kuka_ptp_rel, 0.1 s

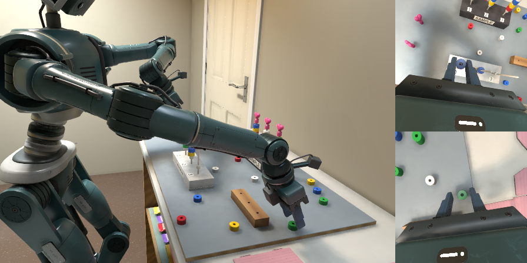R joints 81 38 -103 56 -89 46 7, 664 -318 44, 41 9 -91, 22 -98 0, 40. L joints 98 25 -102 127 -120 94 117, 412 77 182, 55 14 -82, 23 -97 -1, 22. Torso joints 420. Base. Camera 367 -906 460, 8 95 -31, 100 -8 2

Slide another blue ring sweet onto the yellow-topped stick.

R: PTP_REL {A1 -0.37, A2 -0.21, A3 0.06, A4 -0.42, A5 0.05, A6 -0.27, A7 -0.21}
L: PTP_REL {A1 -0.92, A2 -0.18, A3 -0.86, A4 -0.21, A5 -1.34, A6 -0.36, A7 0.41}
L: GRIP(19.4)
